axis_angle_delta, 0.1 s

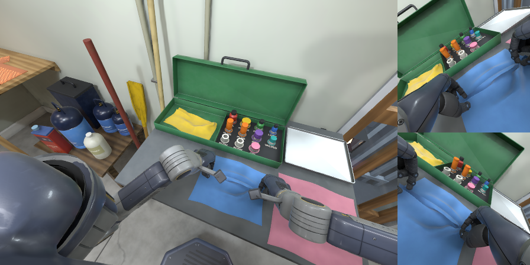R 369 -92 15, -3 16 -99, 100 9 -1, 0, tips 16 49 121, 15 64 124, 6 45 63, -10 43 56, -22 42 51. L 372 97 30, -4 -15 -99, -100 9 2, 1, tips 15 -36 125, 15 -61 126, 6 -43 74, -10 -40 66, -21 -39 60. Base. Head 22 50. Camera 103 29 588, 59 24 -77, 38 -93 0

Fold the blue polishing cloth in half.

right position: 0.0 -0.1 -0.2; rotation: -0.60 0.55 -0.58 0.2; thumb: 0.2 1.4 -0.7; index: 0.3 -1.9 -0.7; middle: 0.0 -0.1 0.1; ring: 0.0 0.0 0.0; little: 0.0 0.0 0.0
left position: -0.1 0.0 0.0; rotation: -0.41 -0.91 0.00 0.3; gripper: 2.5; thumb: 0.0 1.7 -0.1; index: -0.1 -1.3 -0.1; middle: 0.0 0.0 0.0; ring: 0.0 0.0 0.0; little: 0.0 0.0 0.0
base: 0.0 0.0 0.0
